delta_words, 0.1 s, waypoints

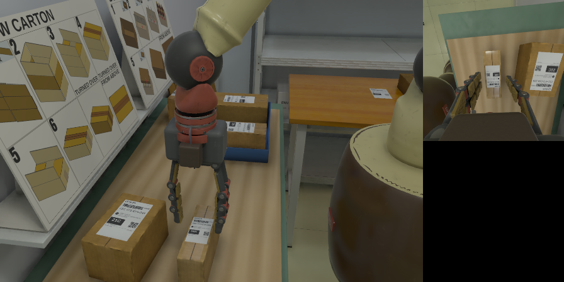R -26 418 512, 0 100 1, -98 0 20, 63. Camera 542, 0 47 88, 100 1 0

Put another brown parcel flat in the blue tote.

R right 1 down 38 tipaway 0 close 30
